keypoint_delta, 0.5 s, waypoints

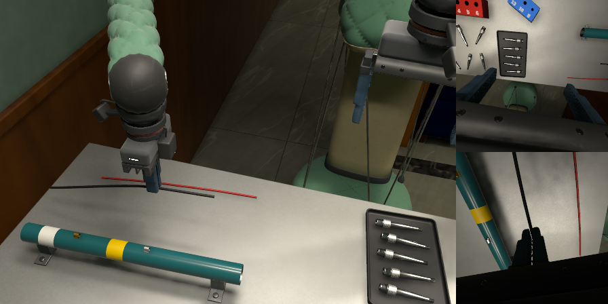R -131 540 540, 0 100 0, 21 0 98, 4. L 230 322 434, 0 100 0, -93 0 37, 110. Camera 1515, 0 65 76, 100 -1 0

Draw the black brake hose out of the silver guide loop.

R511592505501500507499499498 L500500500499501499499501499
